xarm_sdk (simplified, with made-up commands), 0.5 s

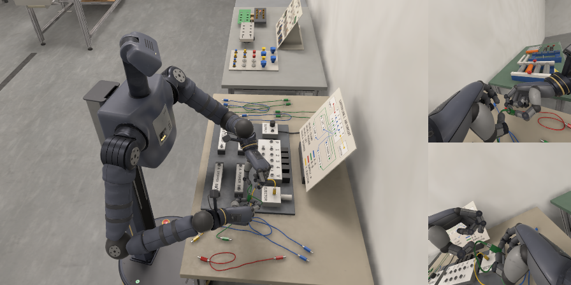R 482 -107 198, 8 93 -36, 100 -9 -1, 2, tips 18 34 106, 19 57 108, 7 45 62, -10 43 55, -22 42 51. L 488 -84 245, -3 -46 -88, -82 51 -24, 11, tips 17 -29 107, 18 -65 108, 6 -43 74, -10 -40 67, -21 -39 60. Base. Camera 649 -961 1250, -24 71 -66, 96 29 -4
right.set_servo_cartesian([482.1, -107.1, 198.1, -178.8, -68.8, 83.5])
right.set_gripper_position(16)
right.move_thumb(18.4, 34.0, 106.0)
right.move_index(19.1, 57.0, 107.9)
right.move_middle(6.7, 44.7, 62.5)
right.move_ring(-10.1, 42.7, 55.4)
right.move_little(-22.0, 42.2, 50.6)
left.set_servo_cartesian([487.6, -84.0, 245.2, -164.9, -23.6, -128.1])
left.set_gripper_position(95)
left.move_thumb(17.3, -28.6, 106.8)
left.move_index(17.6, -65.3, 107.6)
left.move_middle(6.3, -43.4, 74.4)
left.move_ring(-9.7, -40.3, 66.6)
left.move_little(-21.4, -39.1, 59.9)
base.move(0.0, 0.0, 0.0)

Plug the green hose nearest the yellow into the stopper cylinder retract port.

right.set_servo_cartesian([482.1, -107.0, 198.2, -178.8, -68.8, 83.5])
right.set_gripper_position(0)
right.move_thumb(18.1, 40.5, 102.1)
right.move_index(20.4, 48.3, 102.9)
right.move_middle(6.7, 44.8, 62.4)
right.move_ring(-10.4, 42.1, 56.1)
right.move_little(-21.6, 42.2, 50.4)
left.set_servo_cartesian([483.4, -99.4, 225.0, -164.6, -26.3, -129.1])
left.set_gripper_position(50)
left.move_thumb(17.3, -32.1, 105.8)
left.move_index(17.6, -62.3, 107.2)
left.move_middle(6.2, -43.3, 73.6)
left.move_ring(-9.8, -40.3, 66.7)
left.move_little(-20.7, -38.9, 59.6)
